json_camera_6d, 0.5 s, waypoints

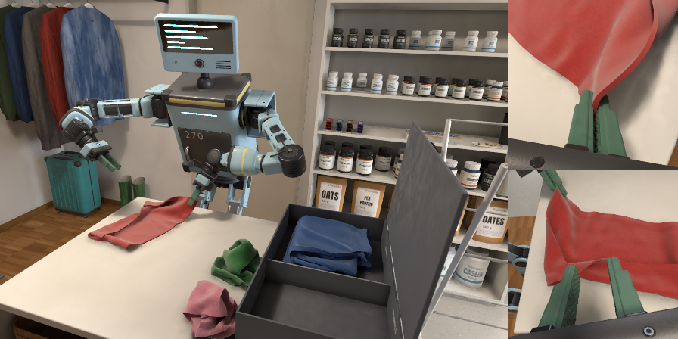R -545 -10 1299, 73 68 1, -18 21 -96, 29. L -255 133 1345, -52 85 1, 9 4 99, 3. Base. Camera 1467, 4 -94 -35
{"right": {"position": [-0.545, -0.010, 1.299], "rotation": [0.658, -0.700, -0.278, -0.182, 0.211, -0.960], "gripper": 0.029}, "left": {"position": [-0.255, 0.133, 1.345], "rotation": [-0.847, -0.523, 0.101, 0.093, 0.042, 0.995], "gripper": 0.003}, "base": [0.000, 0.000, 0.000]}

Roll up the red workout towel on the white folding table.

{"right": {"position": [-0.554, -0.014, 1.319], "rotation": [0.499, -0.776, -0.385, -0.221, 0.315, -0.923], "gripper": 0.029}, "left": {"position": [-0.260, 0.088, 1.316], "rotation": [-0.823, -0.562, 0.078, 0.090, 0.006, 0.996], "gripper": 0.000}, "base": [0.000, 0.000, 0.000]}
